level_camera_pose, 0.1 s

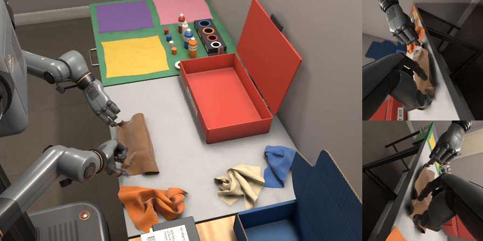R -170 929 709, 54 84 12, -10 -8 99, 18, tips 17 23 123, 26 70 125, 6 44 75, -13 40 67. L -220 923 905, 51 85 13, -38 9 92, 18, tips 16 -22 123, 26 -70 125, 6 -44 75, -13 -40 66. Base. Camera 971, 0 72 69, 100 -1 0
R458732427554584512490492599018t500500500i500500500m500500500r500500500 L445731476551585513462509592018t500500500i500500500m500500500r500500500 B500500500

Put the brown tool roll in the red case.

R458730427548587512492491599019i501500499 L445728476545589510460510591019m500500499
